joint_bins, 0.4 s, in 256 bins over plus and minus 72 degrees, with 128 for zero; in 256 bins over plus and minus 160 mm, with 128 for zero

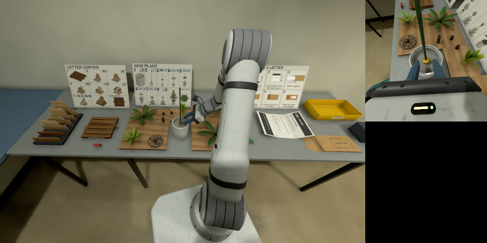R joints 24 35 120 67 53 31, 532 -31 115, 27 68 -68, 93 -36 1, 34. Torso joints 485. Base. Camera -1 130 739, 63 -17 -75, -26 -97 0

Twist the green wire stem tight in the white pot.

124 133 128 135 125 123 78 128 128 128 128
